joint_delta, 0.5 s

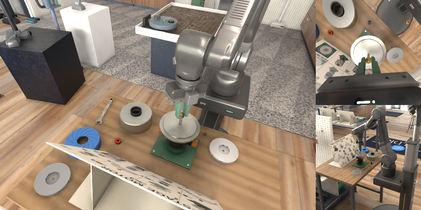R joints 7 24 97 0 59 129, 463 -111 194, 0 0 -100, -70 72 1, 17. Torso joints 453. Base. Camera 870 -35 614, -67 -26 -69, -40 92 4

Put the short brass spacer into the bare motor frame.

R500516513500471499483 B500500500
